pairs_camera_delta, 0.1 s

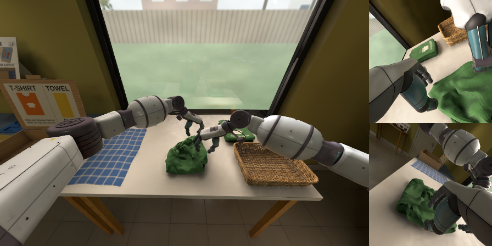R 108 144 677, -14 79 59, -97 -23 8, 40, tips 21 28 153, 30 88 155, 6 88 154. L 64 68 826, 0 82 57, -97 14 -21, 50, tips 21 -23 153, 30 -93 154, 6 -93 155. Base. Head 0 35. Camera 581, 0 -82 -57

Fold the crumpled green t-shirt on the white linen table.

R: position x=+0 y=+2 z=+3 thumb thumb_x=+0 thumb_y=+0 thumb_z=+0 index index_x=+0 index_y=-1 index_z=-1 middle middle_x=+0 middle_y=+0 middle_z=+0 | L: position x=+1 y=+2 z=+3 rotation rx=+0.1 ry=+0.0 rz=-0.1 grip=+1 thumb thumb_x=+0 thumb_y=+0 thumb_z=+0 index index_x=+0 index_y=-1 index_z=+0 middle middle_x=+0 middle_y=+0 middle_z=+0 | base forward=+0 left=+0 turn_left=+0.0
